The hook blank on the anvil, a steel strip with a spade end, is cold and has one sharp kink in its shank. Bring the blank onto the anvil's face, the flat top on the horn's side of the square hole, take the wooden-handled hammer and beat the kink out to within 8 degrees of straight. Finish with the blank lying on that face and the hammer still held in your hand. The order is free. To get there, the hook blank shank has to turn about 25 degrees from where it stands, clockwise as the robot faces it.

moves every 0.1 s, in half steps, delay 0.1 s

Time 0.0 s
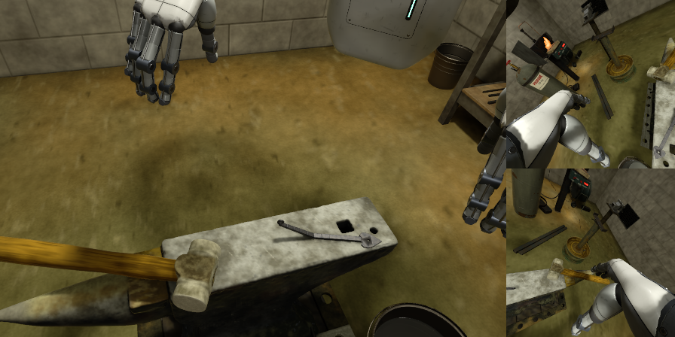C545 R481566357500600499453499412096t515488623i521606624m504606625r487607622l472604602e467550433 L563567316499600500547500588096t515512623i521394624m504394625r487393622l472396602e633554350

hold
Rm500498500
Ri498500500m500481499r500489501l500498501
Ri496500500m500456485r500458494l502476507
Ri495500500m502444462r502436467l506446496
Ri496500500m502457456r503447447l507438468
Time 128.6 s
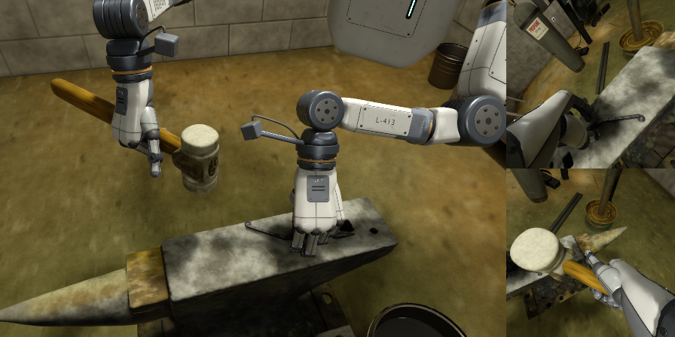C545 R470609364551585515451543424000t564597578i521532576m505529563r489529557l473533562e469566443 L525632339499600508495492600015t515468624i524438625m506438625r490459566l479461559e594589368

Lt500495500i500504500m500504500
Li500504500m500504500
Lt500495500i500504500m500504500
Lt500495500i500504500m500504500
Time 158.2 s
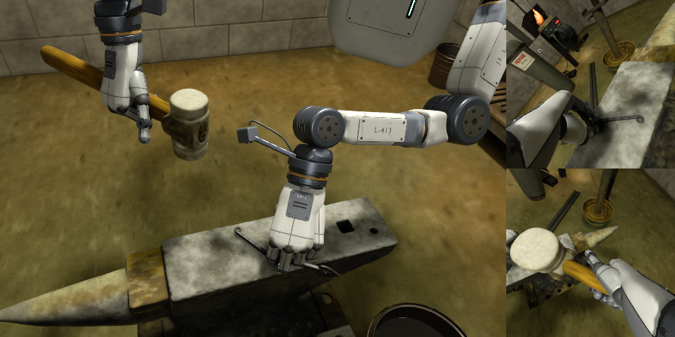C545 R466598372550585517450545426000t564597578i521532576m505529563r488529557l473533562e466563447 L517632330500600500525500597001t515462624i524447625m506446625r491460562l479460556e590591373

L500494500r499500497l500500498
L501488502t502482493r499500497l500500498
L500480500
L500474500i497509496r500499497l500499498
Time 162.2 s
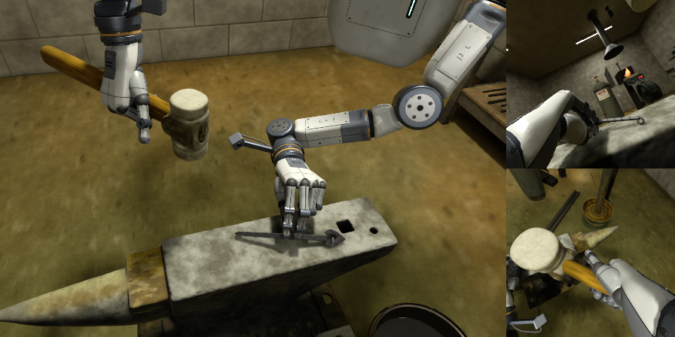C545 R466599372550585517450545426000t564597578i521532576m505529563r488529557l473533562e466563447 L522628340496555417479581555001t515462624i524447626m505446625r490458556l478458551e582598390

L502502499t502487495i498507497m500507497
Lt501496499i499502499m500502499
L501502502t500501500i500499500m500499500
Lt500503500i500497500m500497500
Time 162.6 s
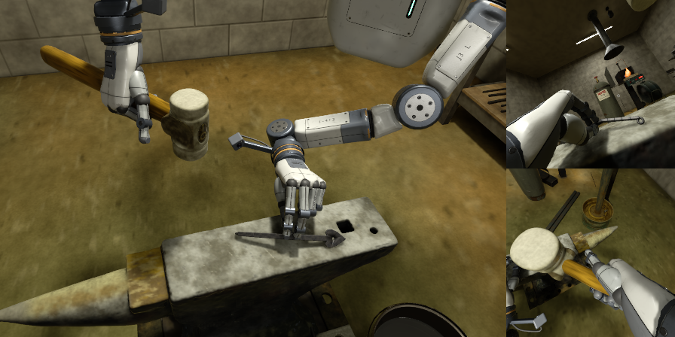C545 R466598372550585517450544426000t564597578i521532576m505529563r488529557l473533562e466563447 L522629340496555417479581554003t515463624i524446626m506445625r490458556l478458551e582598390

Lt500505500i500496500m500496500
hold
hold
Li500497500r500500501l500500501
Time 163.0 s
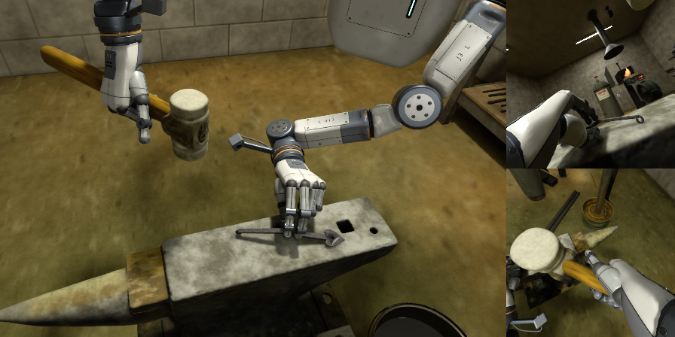C545 R466599372550585517450545426000t564597578i521532576m505529563r488529557l473533562e466563447 L522629340496555417479581555011t515467624i524442626m506441625r490458556l478458551e582598390

Lt500499500m500499500r500500503l501502503
Lr500501504l500501503
Lr500502507l501502505
Ll500501503
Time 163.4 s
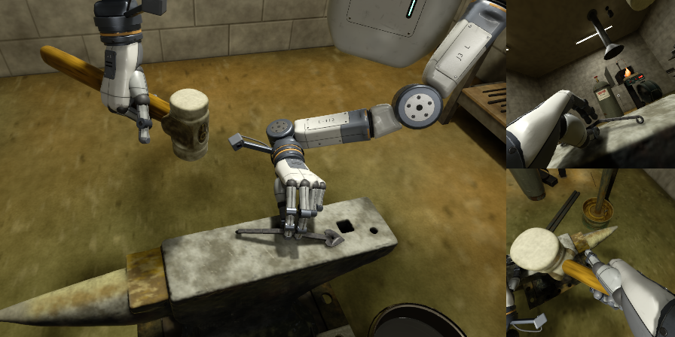C545 R466599372550585517450545426000t564597578i521532576m505529563r488529557l473533562e466563447 L522629340496555417479581555012t515467624i524440626m506440625r490459560l478460555e582598390

Lr500500503e494492489
Lr500500502l500500502e492488484
L502498506r500500502
L500500513
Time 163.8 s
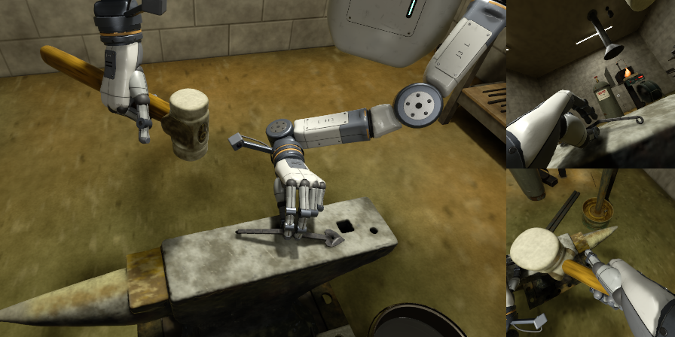C545 R466599372550585517450545426000t564597578i521532576m505529563r488529557l473533562e466563447 L522629340496555417479581554012t515467624i524440626m506440625r490459565l478461558e581596388

L500500519l501500501
L499498523
L500498519l500500501e496498499
Le492492490
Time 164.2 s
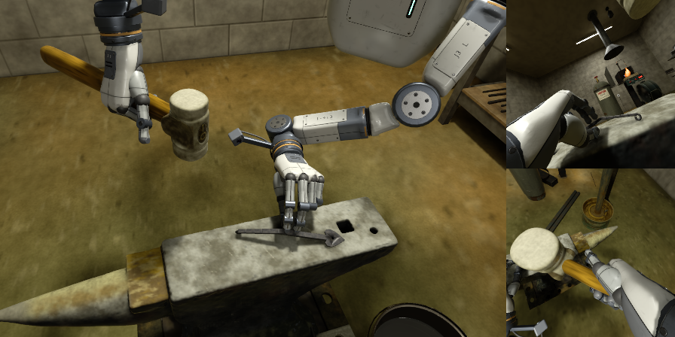C545 R466599372550585517450545426000t564597578i521532576m505529563r488529557l473533562e466563447 L521629344496555417479581554012t515467624i524440626m506440625r490460566l479461559e580596390

Lt500501500i500499500m501498500e491490486
L500498506
L500494519
L501492521504500501500t500504500i500496500m500497500
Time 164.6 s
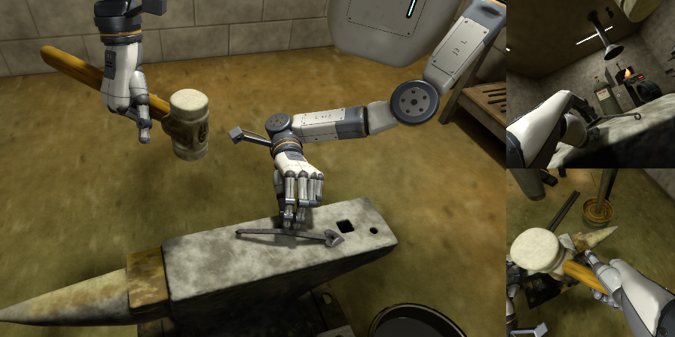C545 R466599372550585517450545426000t564597578i521532576m505529563r488529557l473533562e466563447 L521628346496555417479581554014t515467624i524439626m507438625r490460566l478461559e579595388

L501490510509502501500e515506495
L503488501515504501500e527508487
L504484499522506501500m500499500e533508478
L505480496528506501500
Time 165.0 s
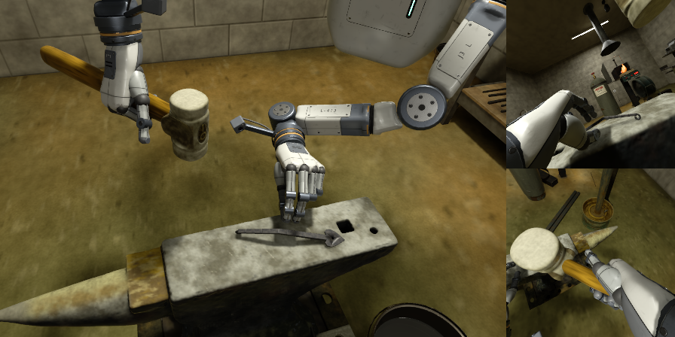C545 R466599372550585517450545426000t564597578i521532576m505529563r488529557l473533562e466563447 L521626348494564424480574564020t515471624i524435626m506436625r490460566l478461559e584597386

L506480494532506502500
L510482492533508504500e539506483
L511484490533508504500e540508488
L513486487533508504500
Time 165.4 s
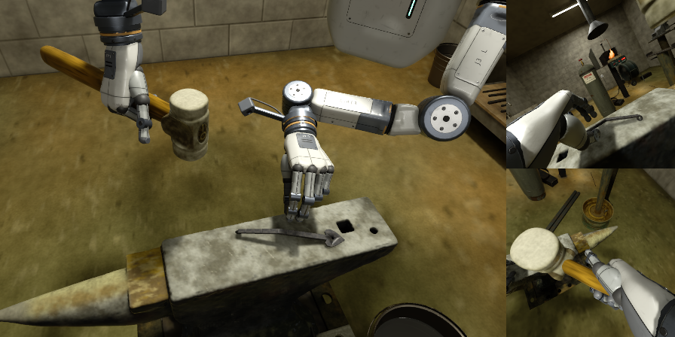C545 R466598372550585517450545426000t564597578i521532576m505529563r488529557l473533562e466563447 L523624347489581443484555582021t515471624i524435626m507436625r490460566l478461559e592598381

L514488487532508502500
L518492483532508502500
L519496481532508502500
L520498478533508504500
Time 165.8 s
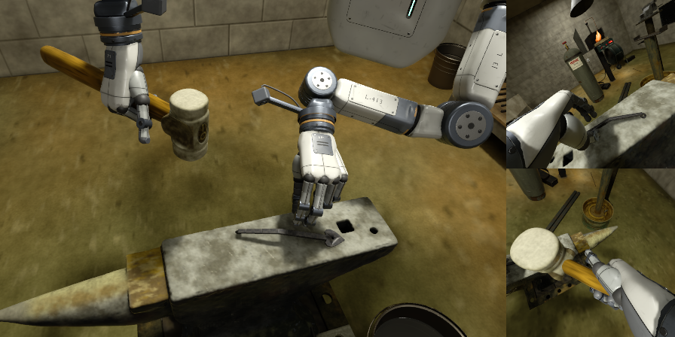C545 R466599372550585517450545426000t564597578i521532576m505529563r488529557l473533562e466563447 L526623344485593466489533594021t515471624i524435626m507436625r490460566l478461559e599597377

L522500478533508504500
L524502477532508502500
L522504478530508501500
L518504479523506501500
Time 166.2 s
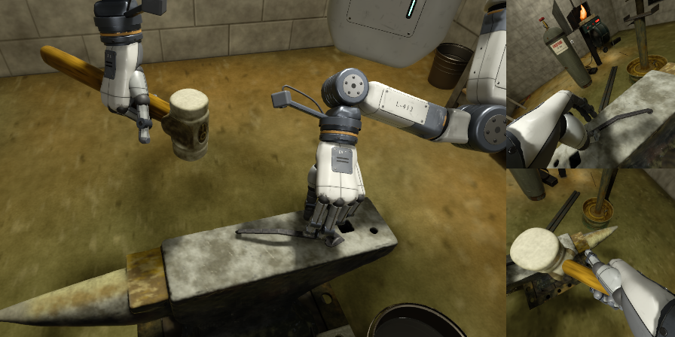C545 R466599372550585517450545426000t564597578i521532576m505529563r488529557l473533562e466563447 L531623340482598490494509599021t515471624i524435626m507436625r490460566l478461559e605596373

L516502484517504501500
L509502490509502501500
L503500497
hold
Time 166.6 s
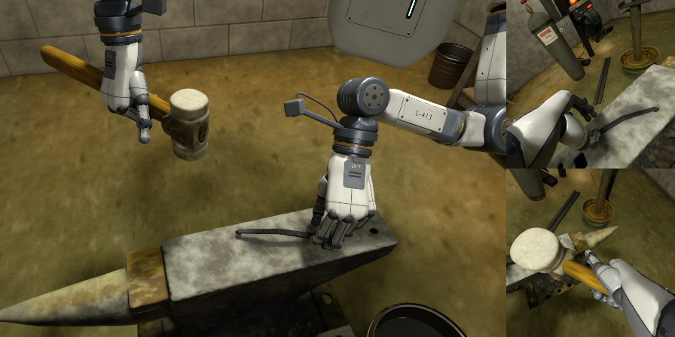C545 R466599372550585517450545426000t564597578i521532576m505529563r488529557l473533562e466563447 L533624338482598499496501600021t515471624i524435626m507436625r490460566l478461559e608595372

L503498501500500500500
hold
Lt500499500i500501500m500501500
L501502502
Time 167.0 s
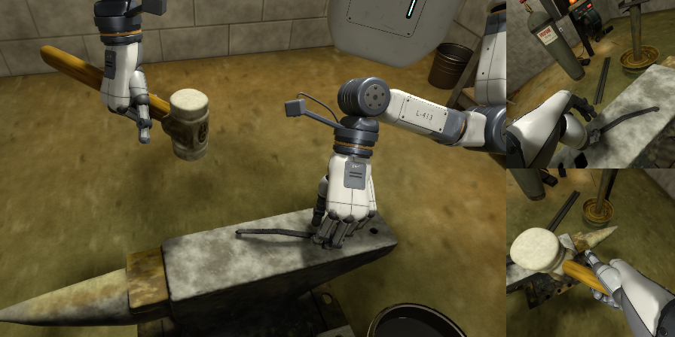C545 R466599372550585517450545426000t564597578i521532576m505529563r488529557l473533562e466563447 L533624338482598499496500600021t515471624i524435626m507436625r490460566l478461559e608595372

L501504502503502501500
L501508504507502502500e505496496
L501512504507504502500
L501516504509504501500
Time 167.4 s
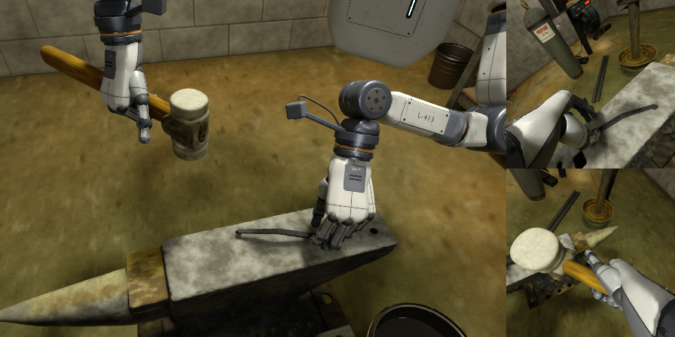C545 R466598372550585517450544426000t564597578i521532576m505529563r488529557l473533562e466563447 L533626338481598503498497600019t515470624i524436626m506436625r490460566l478461559e609594371

L502518506511504501500
L501516504509506501500
L503516501509506501500
L503512501507504502500
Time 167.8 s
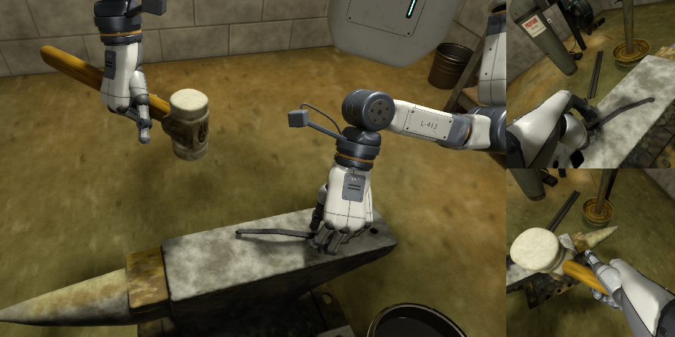C545 R466599372550585517450545426000t564597578i521532576m505529563r488529557l473533562e466563447 L533630339481598511502489599019t515470624i524436626m506436625r490460566l478461559e610595372

L501508502504502501500
L500504500504502499500
hold
hold
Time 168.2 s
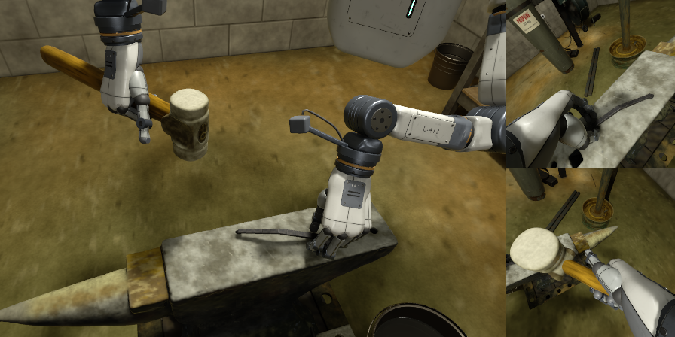C545 R466599372550585517450545426000t564597578i521532576m505529563r488529557l473533562e466563447 L533631339481597514504486599019t515470624i524436626m506437625r490460566l478461559e610595372

L501500502i500502499m500501500
Lt500496500i500506499m500504500
Li500506500
Lt500496500m500504500
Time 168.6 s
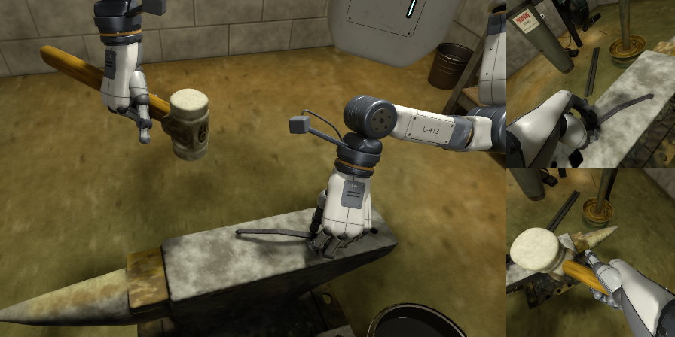C545 R466599372550585517450545426000t564597578i521532576m505529563r488529557l473533562e466563447 L533631339481597514504486599012t515468624i524440625m506440625r490460566l478461559e610595372

Lt500496500i500504500m500504500
Lt500496500i500505500m500504500
Lt500496500i500505500m500504500
Lt500496499i500502499m500501499
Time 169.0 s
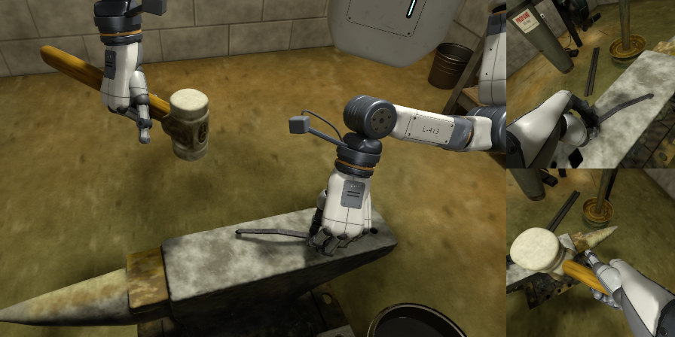C545 R466599372550585517450545426000t564597578i521532576m505529563r488529557l473533562e466563447 L533631339481597514503486599007t515466625i524444626m507444625r490460566l478461559e610595372

Lt501488496i499504498m499504498r500500498l501500499
Lt502481492i498507496m499507496r500500497l501500497
Lt502480492i498509496m499508496
Li498511496m500510496r500500497
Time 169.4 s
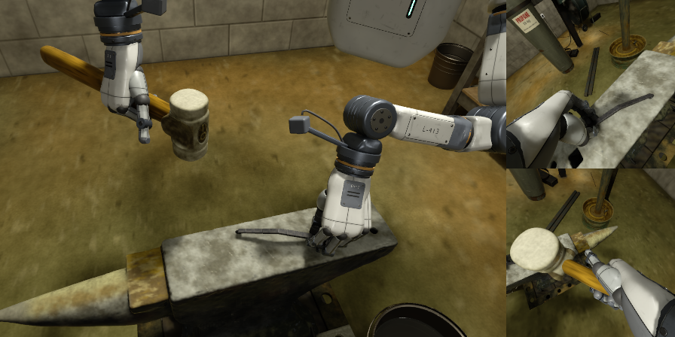C545 R466599372550585517450545426000t564597578i521532576m505529563r488529557l473533562e466563447 L533631340481597514504486599004t515463624i524444625m506444625r490460563l479460557e610595372

Lr500500497l500500498
Ll500500498
Lr500500497l501499498
Li497510496l501499498
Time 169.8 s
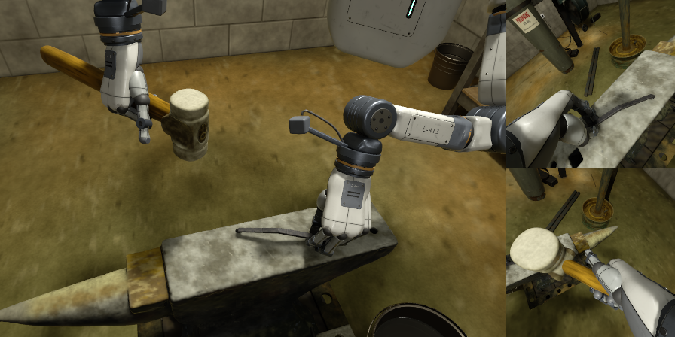C545 R466599372550585517450545426000t564597578i521532576m505529563r488529557l473533562e466563447 L533631339481597514503486599004t515464624i524445625m507444625r491460560l479460555e610595372

Lr500499497l500499498
hold
hold
R503494495 L500498500496498501500m498509495r499499498l500499498
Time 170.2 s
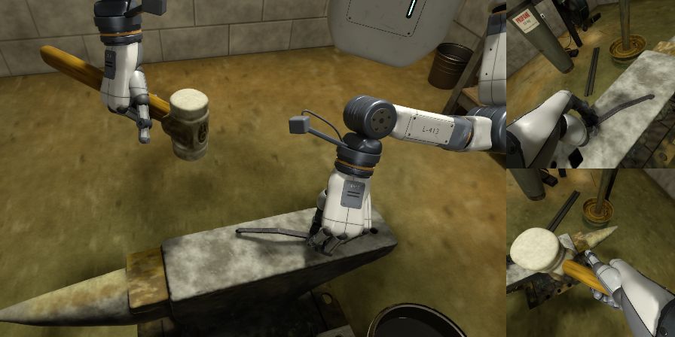C545 R466599372550585517450545426000t564597578i521532576m505529563r488529557l473533562e466563447 L533631339481597514504486599004t515464624i524444625m507444625r491459557l479459553e610595372

R509498489494498496500 L498496501494498500500
R514502480494496496500 L495496504491498499500
R519504475492496496500 L493494504489496499500
R525506473492496496500 L493496504487494498500
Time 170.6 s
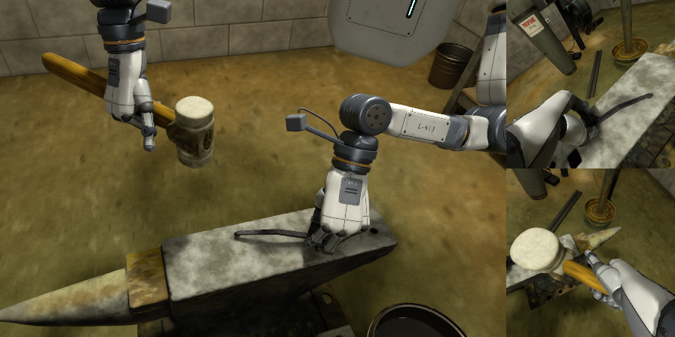C545 R469601368550585518451545425000t564597578i521532576m505529563r488529557l473533562e468564444 L532631340481598508501492600004t515464624i523444625m506444625r490458556l478458551e609595372

R530508471492496496500 L493496504484492497500
R533508472492494496500 L493498504482492498500
R533506474492494496500 L493500504483494499500
R536506475492494496500 L493502504487494498500
